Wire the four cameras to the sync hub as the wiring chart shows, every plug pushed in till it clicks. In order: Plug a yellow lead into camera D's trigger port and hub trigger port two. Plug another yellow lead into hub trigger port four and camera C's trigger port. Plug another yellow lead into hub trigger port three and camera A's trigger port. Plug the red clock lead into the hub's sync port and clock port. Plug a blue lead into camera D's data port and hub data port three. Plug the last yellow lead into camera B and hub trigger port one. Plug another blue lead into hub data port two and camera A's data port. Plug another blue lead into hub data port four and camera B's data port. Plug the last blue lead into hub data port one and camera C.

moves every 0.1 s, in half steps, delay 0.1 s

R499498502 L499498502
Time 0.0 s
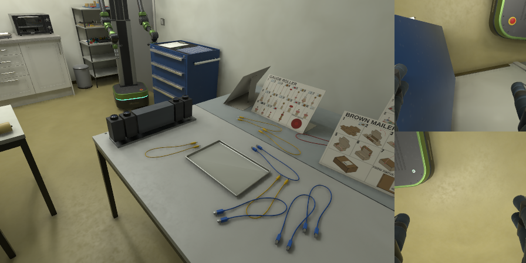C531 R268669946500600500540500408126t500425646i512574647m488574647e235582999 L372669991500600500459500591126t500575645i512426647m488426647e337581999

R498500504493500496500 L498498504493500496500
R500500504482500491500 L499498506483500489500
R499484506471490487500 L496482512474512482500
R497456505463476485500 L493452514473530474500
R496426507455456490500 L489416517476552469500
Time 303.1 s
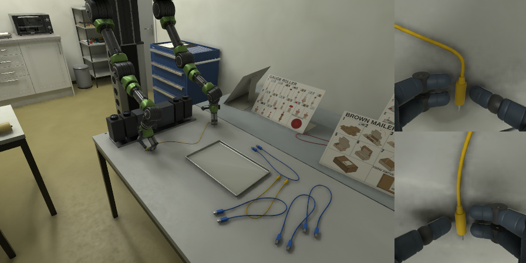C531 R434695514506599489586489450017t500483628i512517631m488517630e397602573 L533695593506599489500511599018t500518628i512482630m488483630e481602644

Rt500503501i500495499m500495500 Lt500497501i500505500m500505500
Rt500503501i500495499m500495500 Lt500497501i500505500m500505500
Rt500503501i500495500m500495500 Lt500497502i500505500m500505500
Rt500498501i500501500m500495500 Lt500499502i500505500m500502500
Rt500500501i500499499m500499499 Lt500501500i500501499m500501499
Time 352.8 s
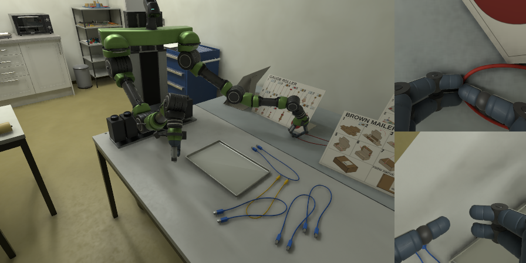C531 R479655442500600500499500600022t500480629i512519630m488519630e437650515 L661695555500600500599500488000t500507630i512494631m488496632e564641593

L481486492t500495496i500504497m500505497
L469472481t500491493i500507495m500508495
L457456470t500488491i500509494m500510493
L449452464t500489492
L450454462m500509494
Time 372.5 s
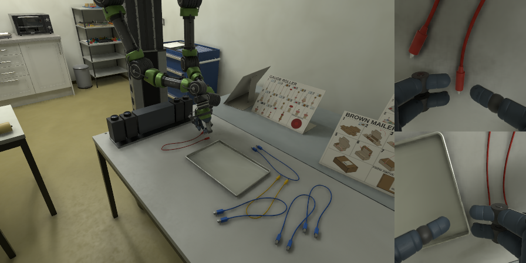C531 R510662511499599515449486585022t500480629i512519630m488519630e426593557 L512690560508600504413505549022t500520629i512481631m488481630e490602623

L501530498
L500516500498500499500
hold
hold
Lt500501501
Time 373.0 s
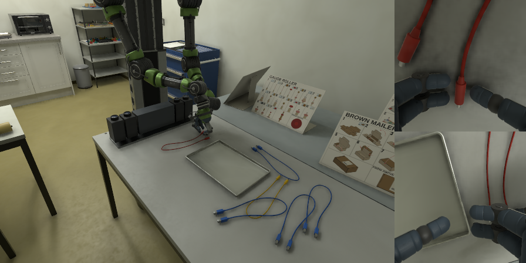C531 R510662511499599515449486585022t500480629i512519630m488519630e426593557 L513695560508600503413505549021t500519629i512481631m488481630e491602620

R500500500
hold
hold
L499504502t500497501i500504500m500504500
Lt500496501i500505500m500505500
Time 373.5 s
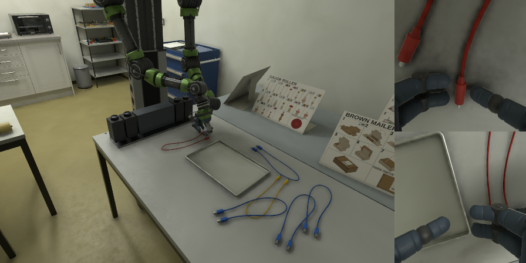C531 R511663511499599515449486585022t500480629i512519630m488519630e426593557 L513695560508600503413505549021t500519629i512481631m488481630e491602620

L499506502t500496501i500505500m500505500
L500506500t500496501i500505500m500505500
L500506500t500496501i500505500m500505500
L500506500i500505500m500505500
Lt500502502i500501500m500501500
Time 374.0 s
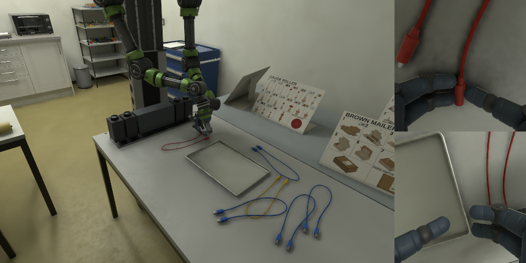C531 R510663511499599515449486585022t500480629i512519630m488519630e426593557 L512695559508600503413505549007t500512628i512488631m488488631e491602620

Lt500499500i500501499m500502499
Lt500497498i500503497m500503497
Lt500495498i500504498m500505497
Lt500496498
R498498504 L501502503500502500500
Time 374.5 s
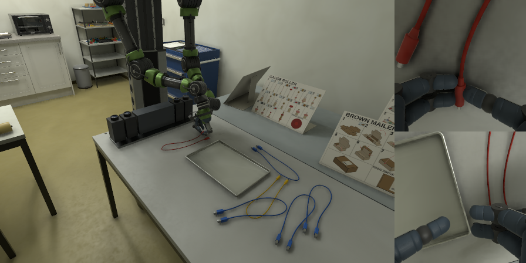C531 R510663511499599515449486585022t500480629i512519630m488519630e426593557 L512695559508600503413505549006t500511627i512488630m488489630e491602620

R500500518 L503494506500506500500
R502502535498500499500 L510486515500514500500
R508508558496500498500 L529476527500526500500
R514514580495500497500 L549472540498538499500t500498500m500502499
R520526599495500497500 L572476552496552495500
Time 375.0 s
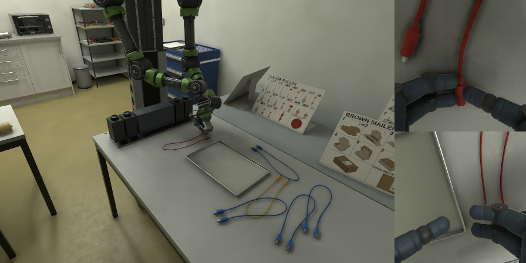C531 R512663517500599514449488585022t500480629i512519630m488519630e425594559 L516693562508600502419505558005t500511627i512489630m488490630e491602622

R524536610493500496500 L587486562495560493500t500497499
R521550602494500495500 L597494569500566496500t500496498m500503499
R516562585494500495500 L599498570505568498500t500495498i500504498
R509568561 L592498566507564499500
R506568539 L584502560507558499500i500505498m500504498
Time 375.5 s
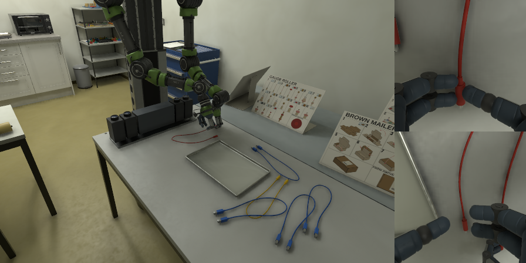C531 R516674538502600509449493586022t500480629i512519630m488519630e424596567 L536691576509600496454507588004t500511628i512489630m488490630e489602626

R502558522498502499500 L568510552504550500500m500505498
R500546509 L556518541503542499500i500506497
R498526504 L537522529501532498500t500495498
R497512501501500498500 L525520518502524496500
R497502501 L511512510
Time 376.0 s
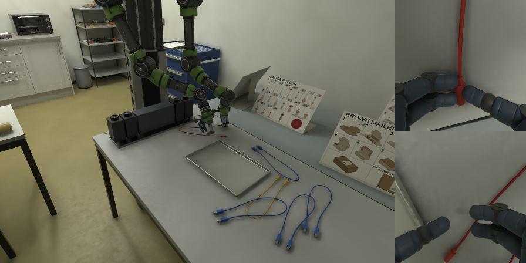C531 R517685542503600508449494586022t500480629i512519630m488519630e429594568 L549694585506600496485505599004t500510628i512489631m488490631e490602625

L504504505501506498500
hold
hold
hold
R492500507499506502500
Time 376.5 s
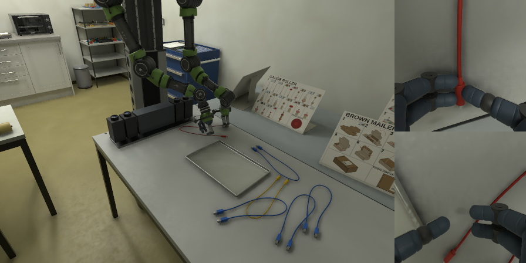C531 R517685542503600508449494586022t500480629i512519630m488519630e428594568 L550695586507600496490505599004t500510628i512489631m488490631e491602624

R485500515497514501500
R479502523496526503500
R476504528495534502500
R477506531494538503500
R476506533494540503500
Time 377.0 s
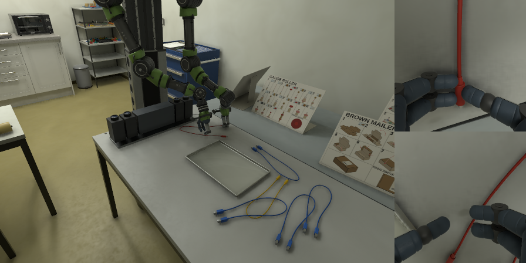C531 R514685546503600506464496593022t500480629i512519630m488519630e427595570 L550695586507600496490505599004t500510628i512489631m488490631e491602624

R476504533494542503500
R473506533495542504500
R474506532495540504500
R474510532495538504500
R477524526497526505500
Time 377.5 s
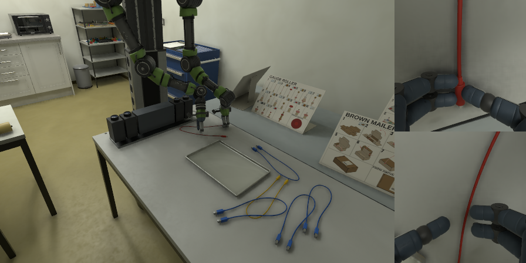C531 R508687553502600501494499600022t500480629i512519630m488519630e428594574 L550695586507600496490505599004t500510628i512489631m488490631e491602624

R484538518498514504500
R492540511
R495534504
R499518502
R497508501
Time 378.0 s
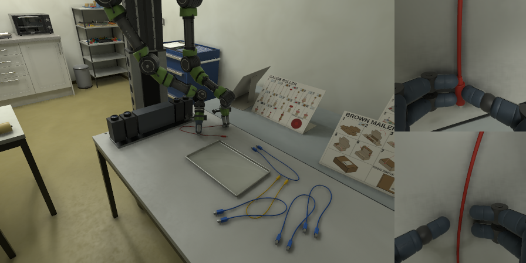C531 R506694556500600499503501600022t500480629i512519630m488519630e434592575 L550695586507600496490505599003t500510628i512489631m488490630e491602624

hold
hold
Rt500504500i500496500m500496500
Rt500505500i500495500m500495500
R498500499501500498500t500505500
Rt500505500i500495500m500495500
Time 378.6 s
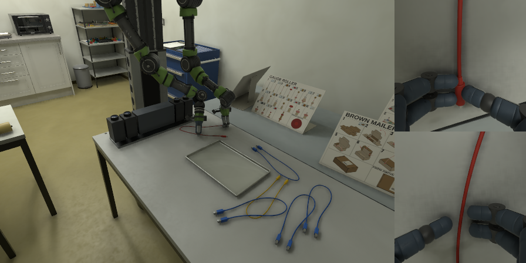C531 R506695556500600500503500600015t500483629i512515630m488516630e435591575 L550695586507600496490505599003t500510628i512489631m488490631e491602624

R497498501t500505500i500495500m500495500
Rt500505500i500495500m500495500
Rt500505500i500495500m500495500
Rt500505500i500495500m500495500
Rt500505500i500495500m500495500
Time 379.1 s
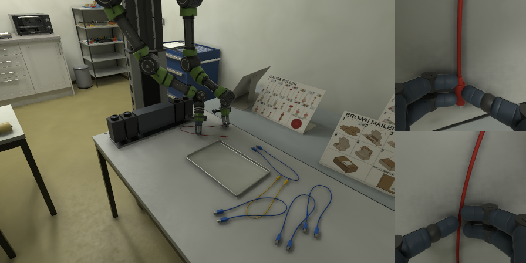C531 R506695556500600500503500600001t500491629i512509631m488509630e434591575 L550695586507600496490505599003t500510628i512489631m488490631e491602624

Rt500505500i500495500m500495500
Rt500505500i500495500m500495500
R496498500t500505500i500495500m500495500
R485498499t500502499i500498499m500499499
R468496497502498501500t500506496i500495497m500496497
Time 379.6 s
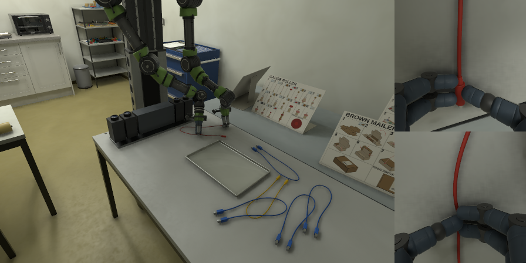C531 R506695556500600500503500600000t500494631i512505632m488505632e434592575 L550695586507600496490505599003t500510628i512489631m488490631e491602624

R446494492502494501500t500509493i500493495m500493495
R427492484500490500500t500510493i500492495m500492496
R417492472500488500500i500492495m500492496
R417494461498488499500
R420498451500488500500
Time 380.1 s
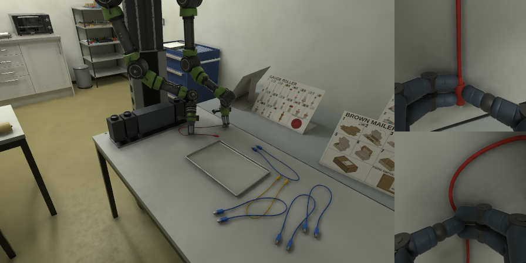C531 R493693553500600501498499600000t500496629i512504631m488502630e417598574 L550695586507600496490505599003t500510628i512489631m488490631e491602624

R421500447500488500500
R422500446500490500500
R424500446498490499500
R428502448498490499500
R436502455498490499500
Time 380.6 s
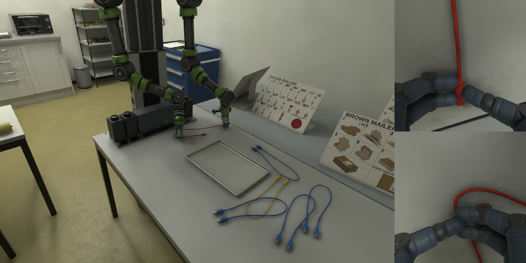C531 R476693541500600501489499599000t500496629i512504631m488502630e398602574 L550695586507600496490505599003t500510628i512489631m488490631e491602624

R449504464499492502500
R464504474499494502500i500493496m500495497
R480504487t500502497i500499498m500501499
R491502495t500491499i500509499m500510500
Rt500488499i500514499m500514500
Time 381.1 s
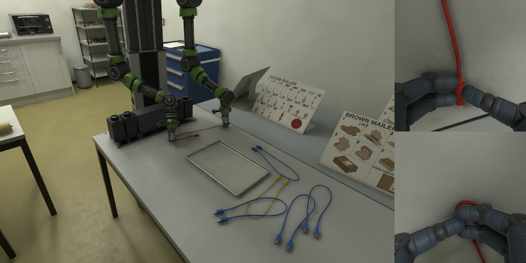C531 R467694534499600501484499599000t500496629i512504631m488503630e390602576 L550695586507600496490505599003t500510628i512489631m488490631e491602624

Rt500486501i500515501m500515501
Rt500490501i500510501
Ri500504501
Ri500501500
hold
hold
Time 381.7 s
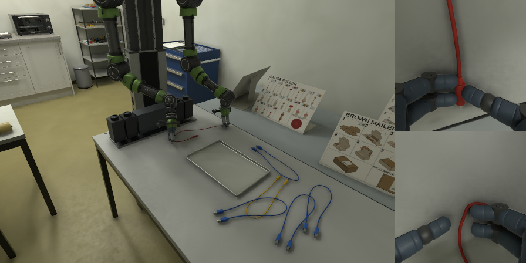C531 R467694534499600500484499599022t500480629i512519631m488519631e390602576 L550695586507600496490505599003t500510628i512489631m488490631e491602624

R502496501
R506482501
R514468503
R519460503
R525460504 Lt500496498
R546470504502498496500 Lt500500499i500502498m500501498
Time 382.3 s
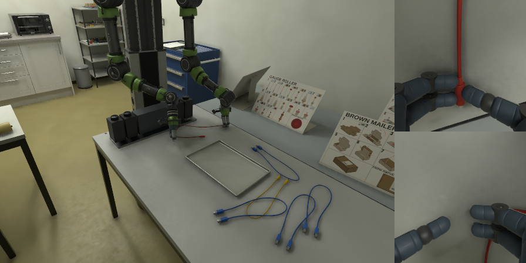C531 R469689534500600500484499599022t500480629i512519631m488519631e390602576 L550695586507600496490505599003t500510628i512489631m488490631e491602624

R569480507505496496500 Lt500506501i500496499m500495499
R584488508505496496500 Lt500509502i500492500m500492500
R591490507505496496500 L497498501498498499500t500509502m500491501
R591490507505496496500 L497480501498492499500t500507502i500494501m500494501
R591490507505496494500 L495462504498486499500t500506501i500498500m500498500
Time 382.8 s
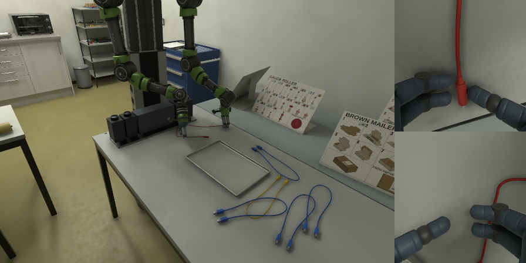C531 R485686535502600503482497598022t500480629i512519631m488519631e400602573 L550695586508600496489505599019t500518629i512482631m488482630e491602624

R590490509505496494500 L496448503498484499500t500502501
R583490510505496494500 L496448503500484500500t500499500
R555492507 L497464501
L499482502500494500500t500499500
hold
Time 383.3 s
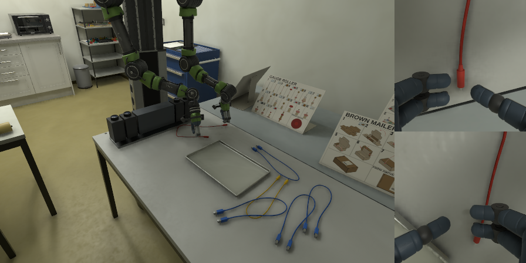C531 R503684537505600507479494598022t500480629i512519631m488519631e416598569 L550686587508600496479505598022t500520630i512481631m488481630e488602627

hold
hold
hold
hold
L496498498
hold
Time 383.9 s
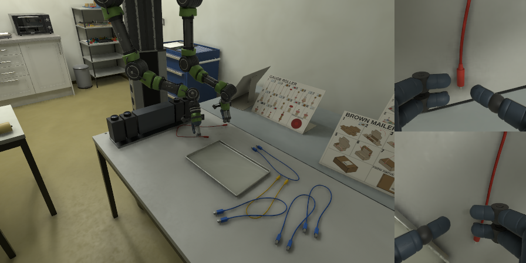C531 R503684537506600507479494598022t500480629i512519631m488519631e417598569 L550686587508600496478506597022t500520630i512481631m488481630e488602627

hold
hold
R499498502 L499496502
R506498510500504500500 L501486507498500499500
R515498519500510500500 L504470514495502497500
R532500530500518500500 L511448517492504494500
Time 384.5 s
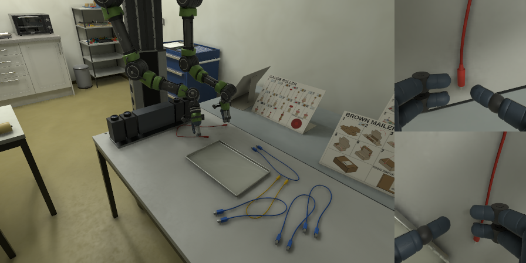C531 R503684537506600507479494598022t500480629i512519631m488519631e417598569 L550685586508600496478506597022t500520630i512481631m488481630e488602627

R547502536500524500500 L520430522489506492500
R552504539498526499500 L525420522487506491500
R549502535498526499500 L526418523487506491500
R539502529500522500500 L523426521488506489500
R530500525500516500500 L518438518491506491500
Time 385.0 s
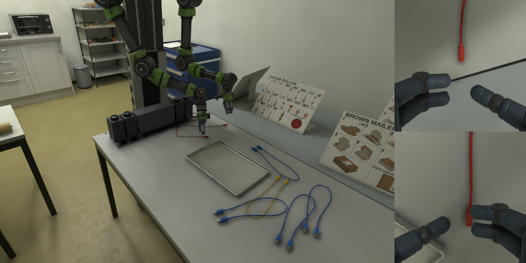C531 R512685544507600506494495600022t500480629i512519631m488519631e430594570 L554672590513598488482514597022t500520630i512481631m488481630e481602632

R517500516500510500500 L510460512494504495500
hold
hold
hold
L492514498502496501500
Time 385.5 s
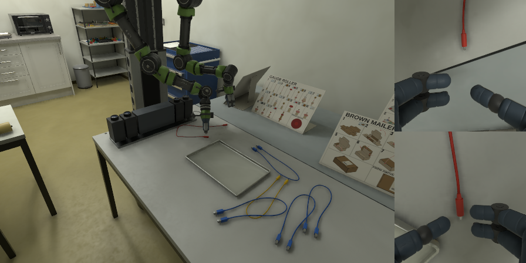C531 R517685548507600505504495600022t500480629i512519631m488519631e437590571 L557662593517597482486520597022t500520630i512481631m488481630e478602634

L486532493505494503500
L477556483510490507500
L474574477513486509500
L473580474515484510500
L475578475513484509500
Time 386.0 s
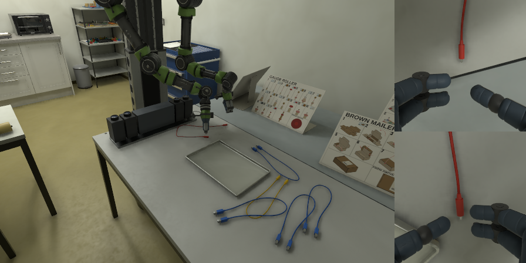C531 R517685548507600505504495600022t500480629i512519631m488519631e437590571 L554673590514598489478514597022t500520630i512481631m488481630e482602632

L477564479511488508500
L481548485508490506500
L489526492504494505500
L493510496
hold
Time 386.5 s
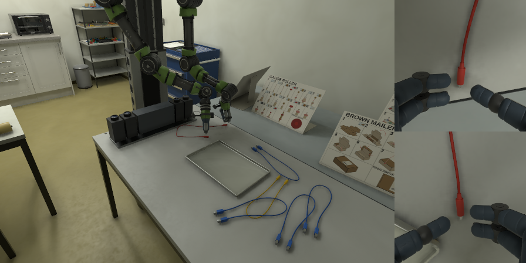C531 R517685548507600505504495600022t500480629i512519631m488519631e437590571 L550685586509600497470505595022t500520630i512481631m488481630e489602626

hold
hold
R496512503500502500500 L499512502
R495524504 L498526504499500502500
R495540504500502500500 L499540502
R499544502500502500500 L502544501
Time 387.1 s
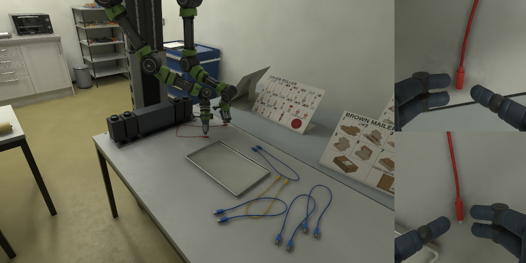C531 R517687548507600505505495600022t500480629i512519631m488519631e438589571 L550687587508600497470505595022t500520630i512481631m488481630e490602626

R499542502 L503538499
R500530500 L501530498
R497516501
L498506499
hold
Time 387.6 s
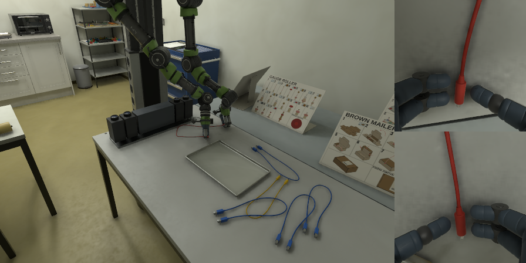C531 R517695548507600505505495600021t500481629i512519631m488519631e450581570 L551695586508600497470505595021t500520629i512481631m488481630e492602623

Rt500499501
hold
Rt500503501i500496500m500496500 Lt500497501i500504500m500504500
R496502500t500504501i500495500m500495500 Lt500496501i500505500
R496504500i500495500m500495500e522480496 L498504499i500505500m500505500
R495506502t500504501i500495500m500495500e524478497 Lt500496501i500505500m500505500
Rt500504501i500495500m500495500e518484496 L498506499t500496501i500505500m500505500
